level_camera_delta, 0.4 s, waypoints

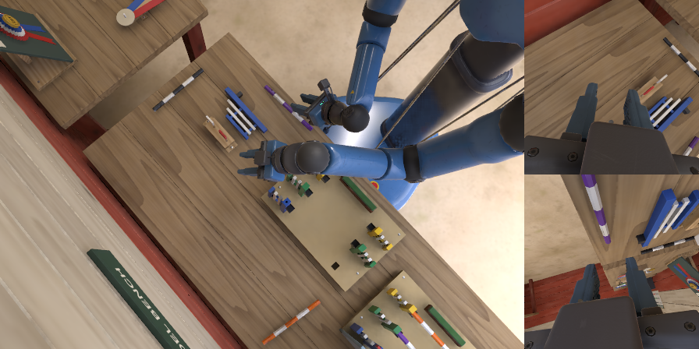R 120 1397 478, -60 68 43, -68 -14 -72, 34. L -39 1231 257, -71 70 8, 11 -1 99, 34. Base. Camera 1506, 0 98 18, 100 0 0

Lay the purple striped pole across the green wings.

R494546496516504494500 L543543361502471507500 B500500500
